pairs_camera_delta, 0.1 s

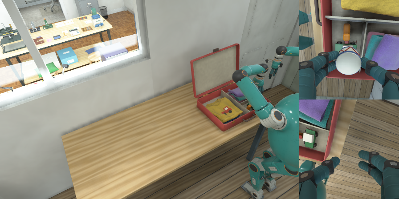R 1016 -200 1723, 7 74 67, 67 -53 51, 35, tips 0 -27 146, 12 26 147, -12 26 146. L 849 -56 1671, 8 74 67, -48 -56 68, 40, tips 0 29 145, 12 -27 146, -12 -29 147. Base. Camera 1334, -9 -74 -67

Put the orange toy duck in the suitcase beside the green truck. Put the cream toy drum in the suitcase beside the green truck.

R: position x=+16 y=-11 z=+7 rotation rx=+0.5 ry=+4.1 rz=+3.7 grip=+1 thumb thumb_x=+0 thumb_y=+0 thumb_z=+0 index index_x=+0 index_y=+0 index_z=+0 middle middle_x=+0 middle_y=+0 middle_z=+0 | L: position x=+27 y=+1 z=+13 rotation rx=+0.2 ry=+0.2 rz=-0.1 grip=-15 thumb thumb_x=+0 thumb_y=-13 thumb_z=-4 index index_x=+0 index_y=+11 index_z=-3 middle middle_x=+0 middle_y=+11 middle_z=-3
